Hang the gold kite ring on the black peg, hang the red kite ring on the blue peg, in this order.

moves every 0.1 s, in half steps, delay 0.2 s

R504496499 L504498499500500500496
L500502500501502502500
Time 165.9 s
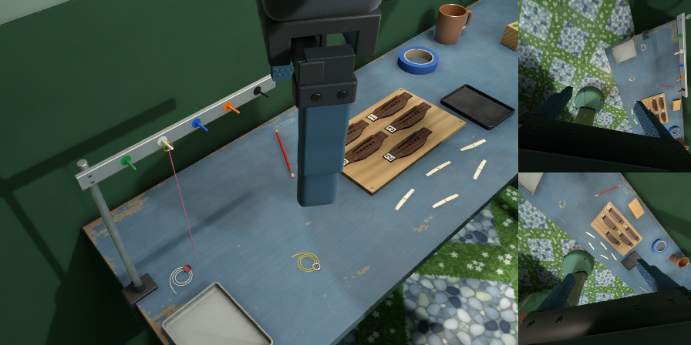C546 R574557435500600500488500599110e691523478 L504549305500600500488500599110e588513211

L498508505503504508486
R503498497 L490518514505508513500
L485528522509510518488
L478538529511514524500
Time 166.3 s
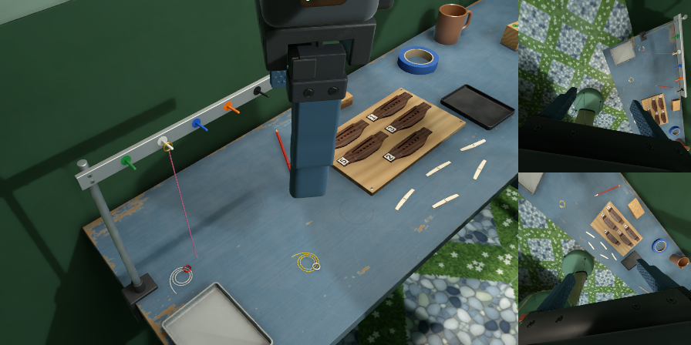C546 R574557435500600500488500599110e691523478 L503551307497600501491499600096e588514211

L475544536510516528487e483524500
L472546540511518530500e483526500
R504496499 L471550544513520531487e480530498
L470550542513520531500
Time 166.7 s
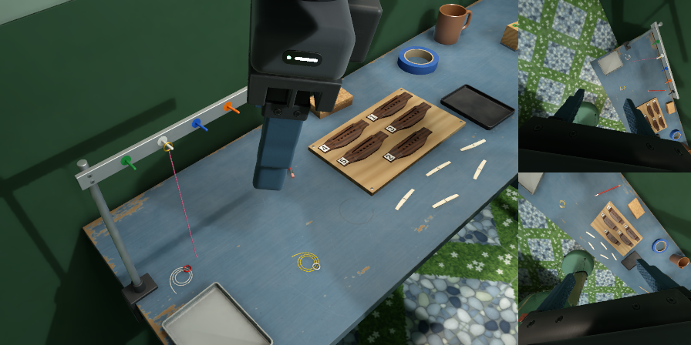C546 R574557435500600500488500599110e691523478 L498559313480598509502492600071e586517208

L472548542513518531487
L472548542514518533500
L472548542514518533487
L472546542511518532500e476538504
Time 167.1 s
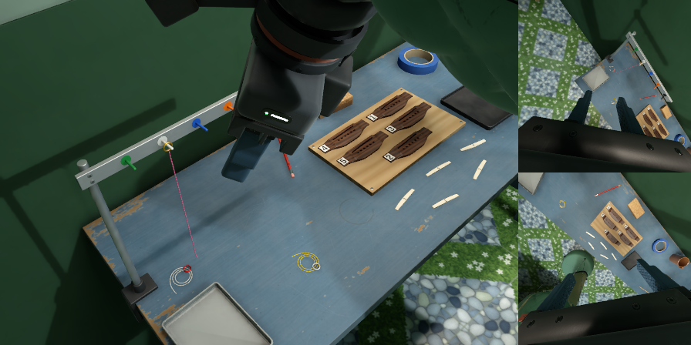C546 R574557435500600500488500599110e691523478 L492570323462590521518485597045e584522205

L472546542511520532500e475540507
L474548545514520533500e473544507
L475546543513518531500e474546509
L474546541513518531500e470550513
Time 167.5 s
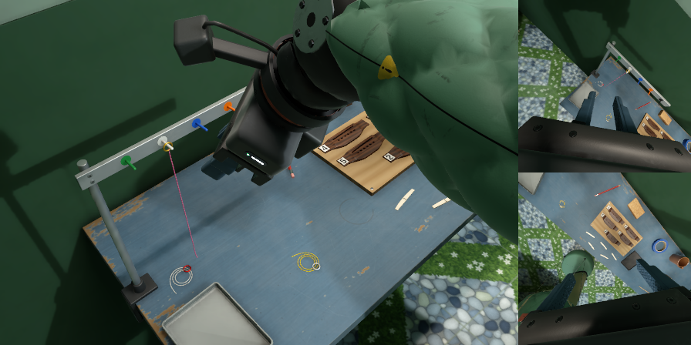C546 R574557435500600500488500599110e691523478 L485580332446577535535483592032e580529204

L474546541513518531500e469556513
L474544541513518531500e467562514
L476544540511518532500
L477546542511520532500
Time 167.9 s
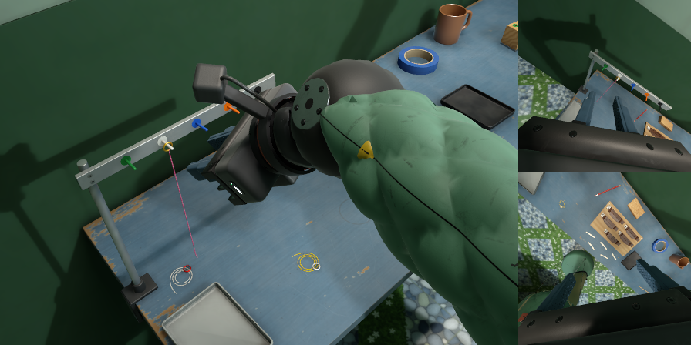C546 R574557435500600500488500599110e691523478 L479591342437560549550484585032e576537204

L479546541513520531500
L479544541513518531500
L479544541514518533500
L480538539513518530500
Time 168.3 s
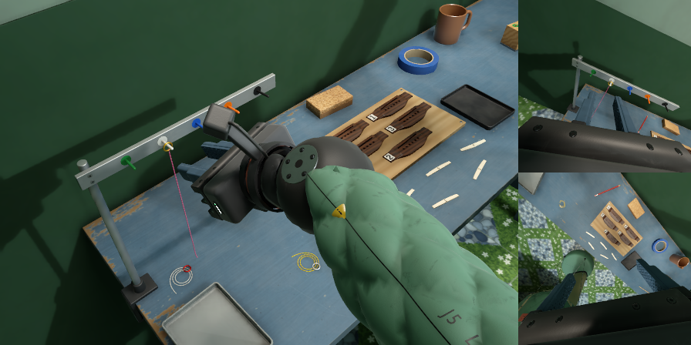C546 R574557435500600500488500599110e691523478 L474601351433541562565490576032e569554205

L482536534511516526500
L490524525510512522500
L495518515507506514500
L498506505505504509500
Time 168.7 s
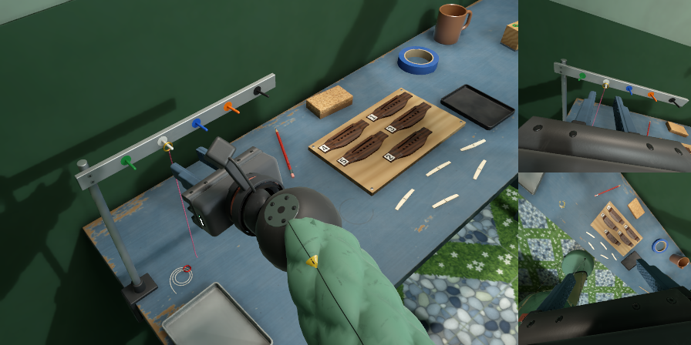C546 R574557435500600500488500599110e692523478 L470609359435523573574498567032e563582206

L501500502
hold
hold
hold
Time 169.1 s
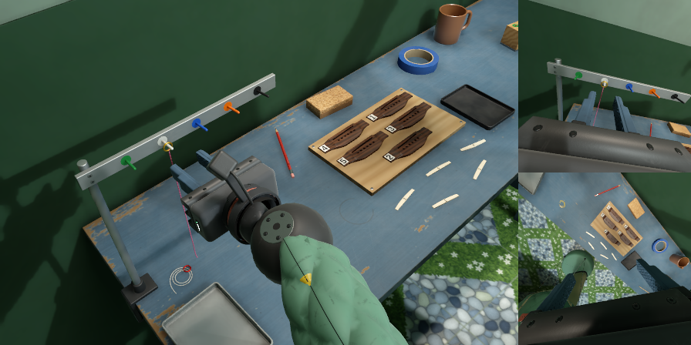C546 R574557435500600500488500599110e692523478 L469611361436517575576500565032e563594207

hold
L502496499
L503494497
L505492496
L505494496
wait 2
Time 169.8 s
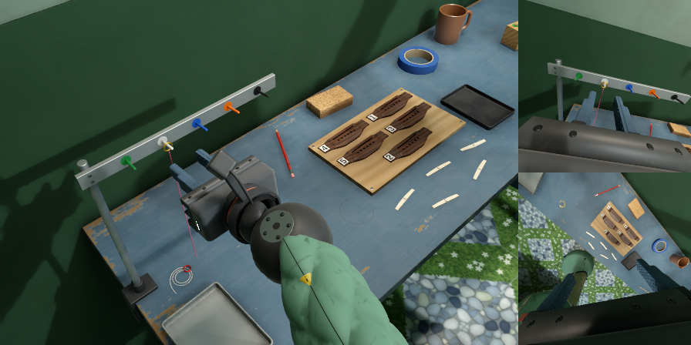C546 R574557435500600500488500599110e692523478 L469611361436517575576500565032e563594207

L496496506
L488496513
L479498520
L477498525499498503500e488488549
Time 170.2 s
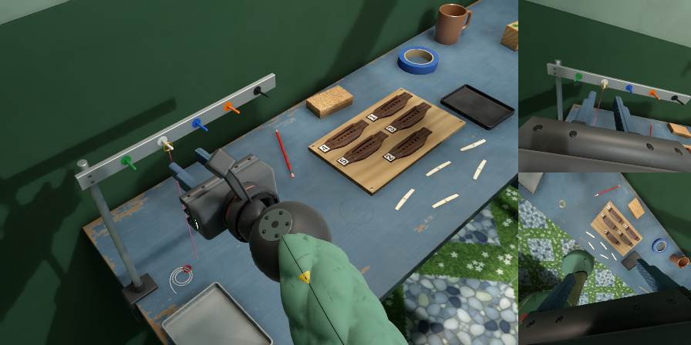C546 R574557435500600500488500599110e692523478 L468611362436517575576500565032e563594208

L477496525e489488553
L480494522e491496546
L485498518
L489496512
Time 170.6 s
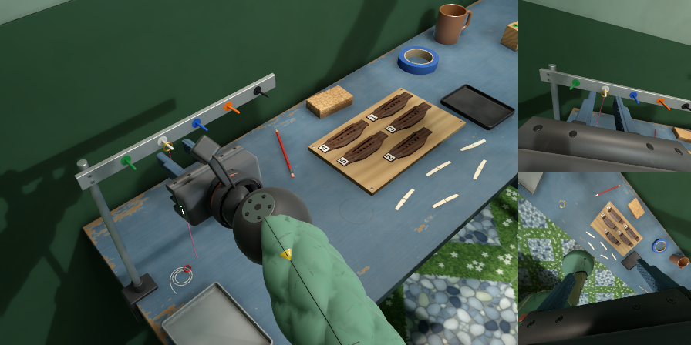C546 R574557435500600500488500599110e692523478 L463611367436517574576501565032e561592215

L496496506
L501496502
hold
L504498499500500500480
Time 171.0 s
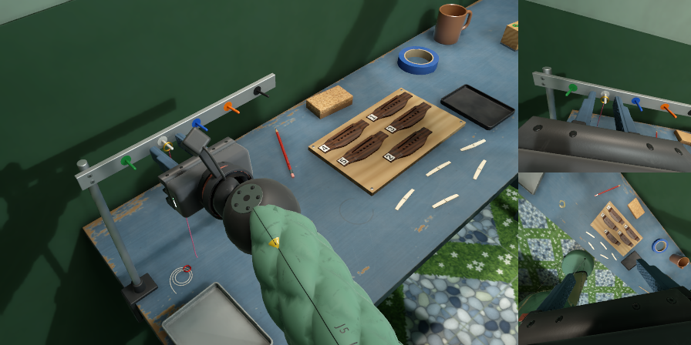C546 R574557435500600500488500599110e692523478 L460611370435517574576501565032e560592219

hold
hold
hold
hold
hold
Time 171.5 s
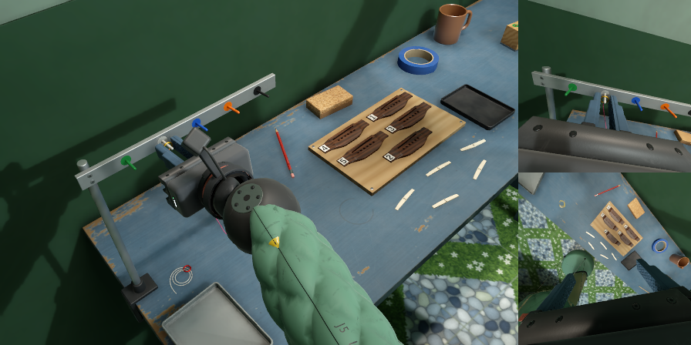C546 R574557435500600500488500599110e692523478 L460611370435517574576501565015e560592219

L503496497500500500496
hold
L509492490
L519488481502500499500
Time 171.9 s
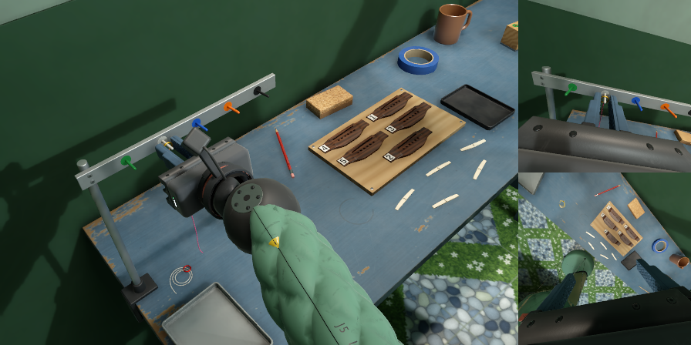C546 R574557435500600500488500599110e692523478 L460611370435517574576501565015e560592219

L534484469
L547486466
L561490493
L573494534
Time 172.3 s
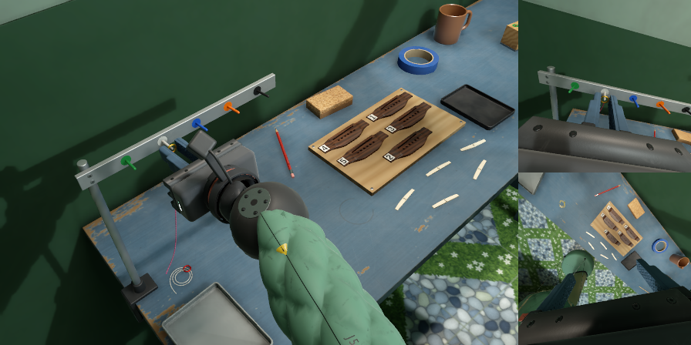C546 R574557435500600500488500599110e692523478 L464610366435517574576500565015e561592214

L580496563e492520537
L580496571
L582496569
L580498565e491522552
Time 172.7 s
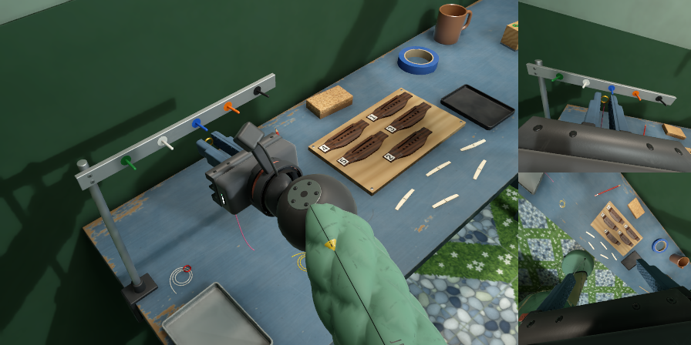C546 R574557435500600500488500599110e692524478 L477609371436517575576500565015e562595213

L576494560
L569494558
L546498547
L521500535
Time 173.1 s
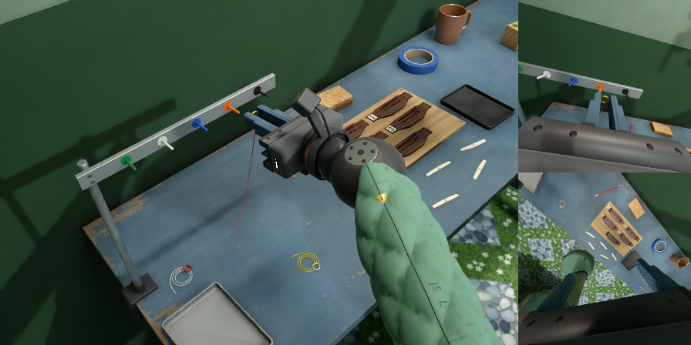C546 R574557435500600500488500599110e691523478 L494608385435517574576500565015e560599221

L504500518
L503498509
L503496501
hold
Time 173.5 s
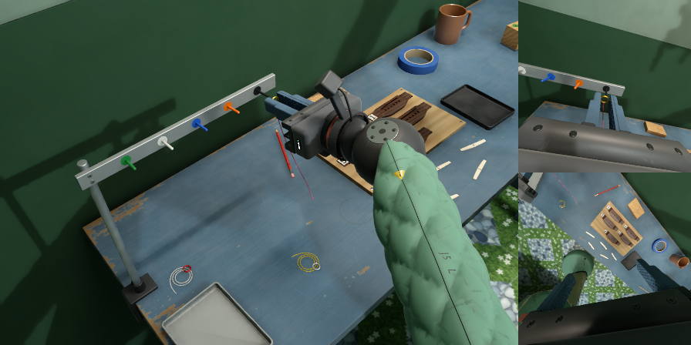C546 R574557435500600500488500599110e691523478 L499609393435517574576500565015e560602227

hold
hold
L502496499
Le498492511
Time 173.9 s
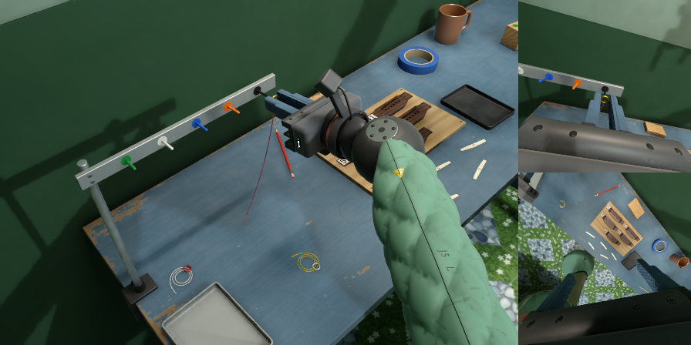C546 R574557435500600500488500599110e692523478 L499609393436517575576500565015e559602228

hold
L503496497
hold
hold
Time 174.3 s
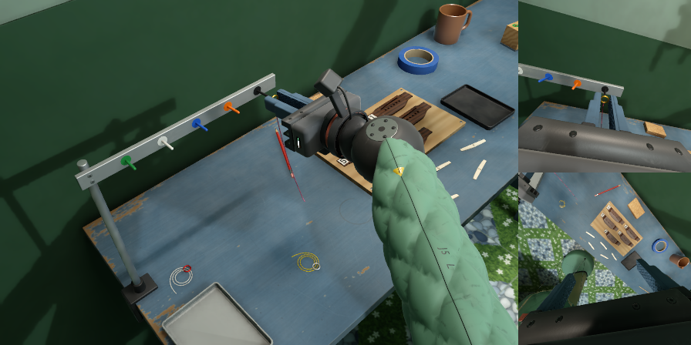C546 R574557435500600500488500599110e691524478 L499609393436517574576500565015e559601228

hold
hold
hold
hold
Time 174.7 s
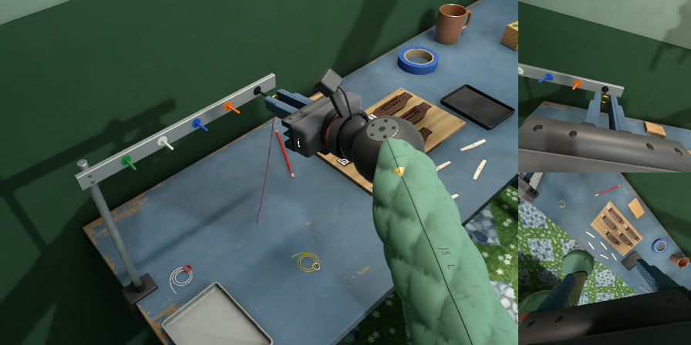C546 R574557435500600500488500599110e691523478 L499609393436517574576500565015e559600228

hold
hold
L496498506
L488500515
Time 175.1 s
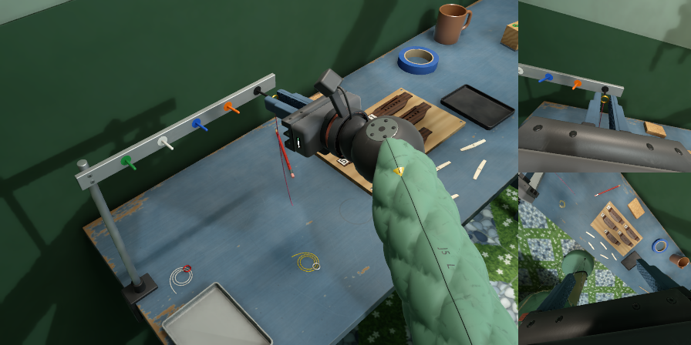C546 R574557435500600500488500599110e691523478 L499609393436517575576500565015e559600228

L484502521
L483502523499500498500
L486502520
L489502512500500500511
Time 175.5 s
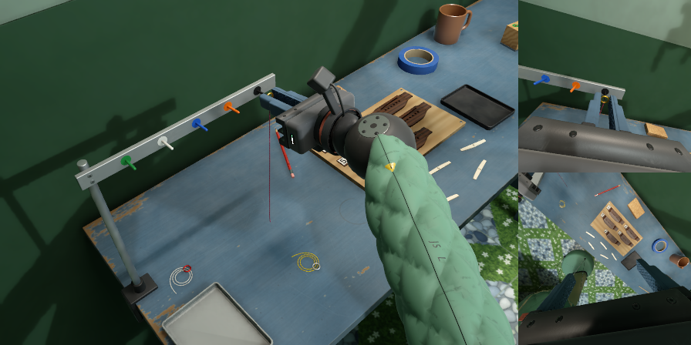C546 R574557435500600500488500599110e691523478 L497610396436517575576500565015e559601231

L495502504
hold
hold
hold
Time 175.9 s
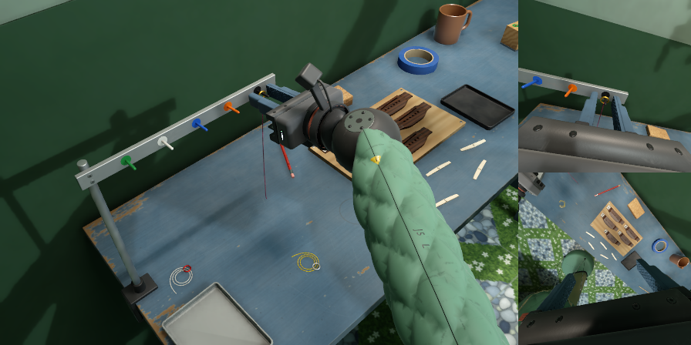C546 R574557435500600500488500599110e691523478 L494611399436518575576500565026e559601235

hold
hold
hold
hold
